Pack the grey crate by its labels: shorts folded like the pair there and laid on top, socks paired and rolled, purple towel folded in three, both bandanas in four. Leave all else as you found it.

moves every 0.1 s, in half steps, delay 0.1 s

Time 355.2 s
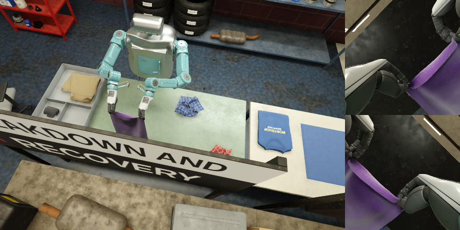C562 R419788402495589455490455411000t514544621i520558625m504556624e389798495 L464788394489589456522545587000t515457623i522444626m501449624e531790470

R508546541506500501500 L508546541506500499500
R508544543506500499500 L508544543506500499500
R508542543506500499500e479530516 L508542543506500499500
R508542543506500499500 L508540543506500497500
R508540543506500499500 L508540543506500497500
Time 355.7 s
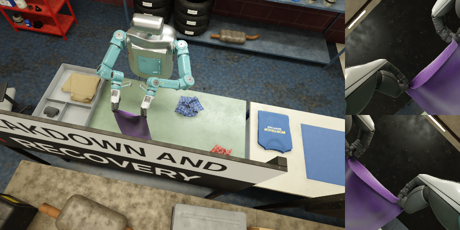C562 R421800413495591459490459409000t514544621i520558625m504556624e384808499 L466800405490591460522541588000t515457623i522444626m501449624e539798471

R508538543506500499500 L508538543506500499500
R508538545508500499500 L508538543506500499500
R508540545 L508538545506500499500
R508540543506500501500 L508540545506500499500
R508540543506500501500 L508540543506500499500
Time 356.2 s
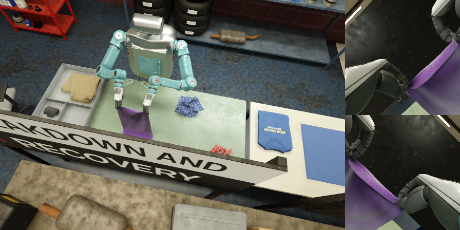C562 R423811425496593463490463408000t514544621i520558625m504556624e380816504 L469811417491593465523537590000t515457623i522444626m501449624e544805473

R508540541506500499500 L508540541506500499500
R508540541506500499500 L508540541e518516509
R508540543 L508542543504500497500
R508540543504500499500 L508542543506500497500
R508540541504500499500 L508540541506500499500
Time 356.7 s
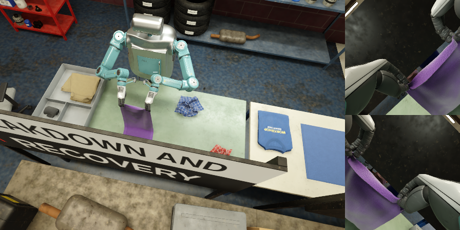C562 R425822437496595468490467406000t514544621i520557625m504556624e378824509 L471822428492594468523533591000t515458623i522444626m501449624e549810476

R508542541506500499500e490520522 L508540541506500499500
R510542541506500501500 L508542541
R508540541 L508542543504500499500
R508542543504500499500 L508542543506500499500
R508542543506500499500 L508540541506500499500
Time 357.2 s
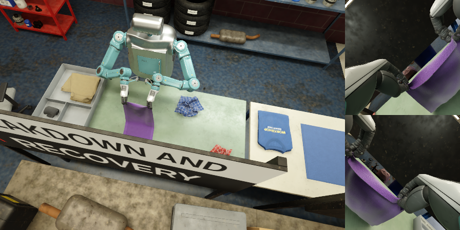C562 R427832448496596471490471405000t514544621i520557625m504556624e375830515 L473833440493596472524529593000t515458623i522444626m501449624e552817479

R508540541506500499500 L508540541506500497500
R508540541506500499500 L508542543506500497500
R508540543506500499500 L508542543
R508542543 L508540541504500499500e511518514
R508540541504500499500 L508540541506500499500e511516514
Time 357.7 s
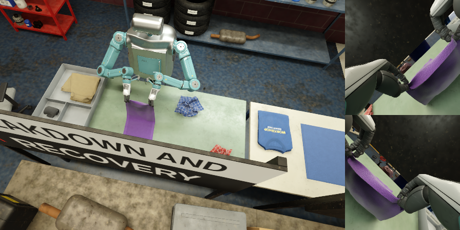C562 R429843459497597476489475404000t514544621i520557625m504556624e374837522 L475843451494597476524525594000t515458623i522444626m501449624e555823483

R510540541506500501500 L508540543506500499500e509520515
R508540541506500501500 L508540543504500499500e507524517
R508540541504500499500 L508540541504500499500e505522517
R506532533504500499500 L506532533504500499500
R505524526 L504524524504500497500
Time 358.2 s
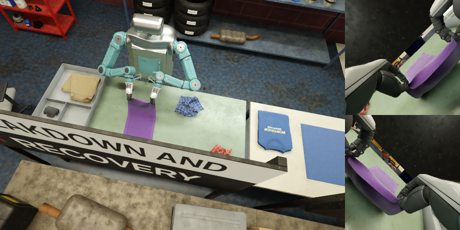C562 R431854470498598479489479403000t514544621i520557625m504556624e373843530 L477854462495598480524521595000t515458623i522444626m501449624e557829488

R502512512 L502514512
R501504504
hold
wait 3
R502500500
hold
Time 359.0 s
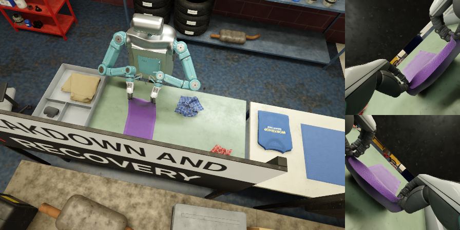C562 R432857474498598480489480403000t514544621i520557625m504556624e373844532 L478857466496598481524519595000t515458623i522444626m501449624e557830489

hold
hold
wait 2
R501504508506500499500 L500502510506500499500
R502506520512498498500 L502506520512498498500
R502510532520498498500e498498500 L502510530518498497500
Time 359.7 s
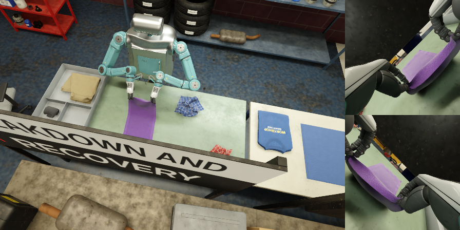C562 R432858475498599483489483402000t514544621i520557625m504556624e373844532 L478858467496599484524517596000t515458623i522444626m501449624e557830489

R501512540526498497500e502498498 L501514538524498496500
R504514542528498497500 L502516544528496495500
R504516544528496497500 L505516546529496493500
R505516548528496497500 L505514548529496493500
R505514548530496496500 L505516550527496493500t505468483e487502498
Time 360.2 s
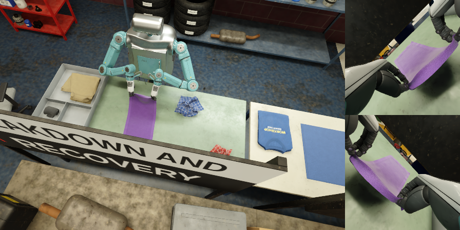C562 R433861487501600506492506401000t514544621i520557625m504556624e374845533 L479861479501600506522494597000t515458623i522444626m501449624e553833490

R505514538528496499500e501496494 L504516542526496495500e494490489
R504514520524496500500e490484481 L502514524524496496500e499480484
R498512490518496499500e485476474 L499510496518496497500e502474479
R495508464512498500500e484468468 L497508474512498498500e506468479
R494506448506498499500e483460463 L497506460508498499500e506466479
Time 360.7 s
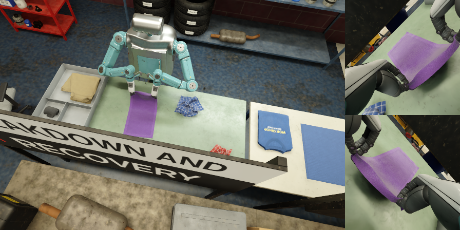C562 R434865492501596527496527404000t514544621i520557625m504556624e373843531 L479865485504597526518474595000t515458623i522444626m501449624e552831487

R493506442506498499500e487464466 L495506454506498499500e505474485
R494510444506498499500e500478476 L496510456506498499500
R494512448504500499500e507488482 L496514458506500499500
R495516450504500499500 L497516460504500499500
R495518452504500499500 L495518460504500499500
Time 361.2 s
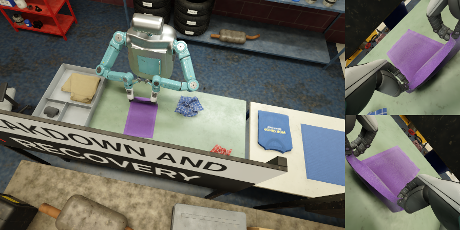C562 R432867478501595532497532405000t514544621i520557625m504556624e372836523 L478867474505595532517468593000t515458623i522444626m501449624e553825484

R495522454504500499500 L495522462504500499500
R496524456504500499500 L497524462504500499500
R496526458506500499500 L495526464506500499500
R495528460506500501500 L496528466506500499500
R495532462504500501500 L496532468506500499500
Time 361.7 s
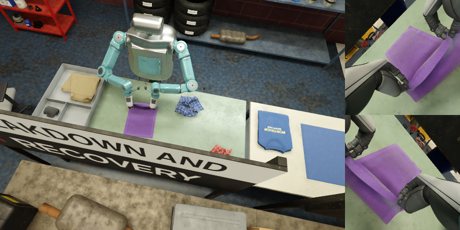C562 R431873467502593537497537407000t514544621i520557625m504556624e376835519 L477874464506593536516463592000t515458623i522444626m501449624e551825483

R495534464504500499500 L496534470
R497530472504500499500 L498530476504500501500
R498524480 L499524482
R500514490 L500512492502500500500
R500504498500500500500 L500504498
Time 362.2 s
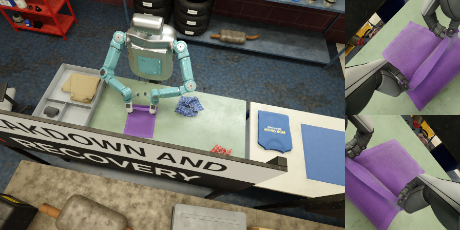C562 R430881459502591541497541409000t514544621i520557625m504556624e380835516 L476881458506591540516459590000t515458623i522444626m501449624e548827483

hold
hold
hold
R497512486 L498512488
R495524474 L498522476
R496532470 L496530470500498498500
